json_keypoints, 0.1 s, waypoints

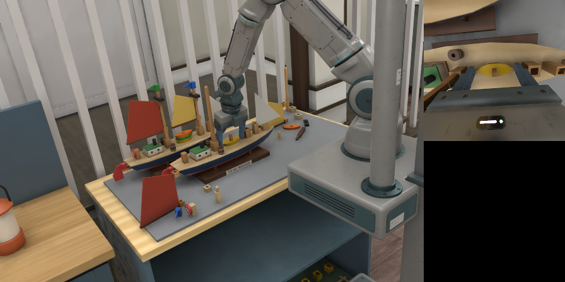R 524 153 96, 19 0 -98, -1 -100 0, 83. Base. Camera -566 868 703, 78 -46 -42, -55 -82 -13
{"arm": {"points": [501.5, 152.7, 213.7, 524.8, 204.1, 95.9, 523.9, 101.1, 95.9]}, "base": [0.0, 0.0, 0.000]}

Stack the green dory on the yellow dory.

{"arm": {"points": [501.0, 153.2, 221.4, 524.6, 204.0, 103.5, 523.8, 100.9, 103.9]}}
